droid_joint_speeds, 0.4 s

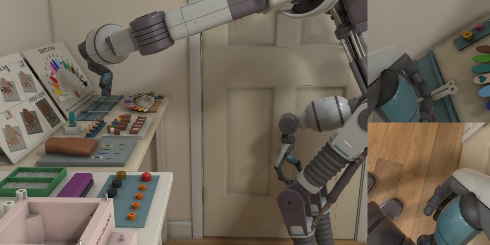R joints -9 13 -16 108 3 -75 8, 166 -155 446, -62 -13 -77, 75 17 -63, 37, tips 21 29 153, 30 87 155, 6 87 154. L joints 91 41 -75 65 101 -50 -45, 888 255 823, 2 -3 -100, -57 82 -3, 0, tips 24 -46 133, 27 -69 135, 9 -55 86. Torso joints 462. Base. Camera -383 1488 1204, 55 -79 -28, -82 -57 -2

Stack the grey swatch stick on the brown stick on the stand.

[0.00, 0.00, 0.00, 0.00, 0.00, 0.00, 0.00, 0.69, 0.000, 0.000, 0.000, 0.000, 0.000, 0.000, 0.000, 0.000, 0.000, 0.10, 0.10, 0.03, 0.30, 0.15, -0.32, -0.33, 1.00, 0.000, 0.000, 0.000, 0.000, 0.000, 0.000, 0.000, 0.000, 0.000, -0.001, 0.000, 0.000, 0.000]
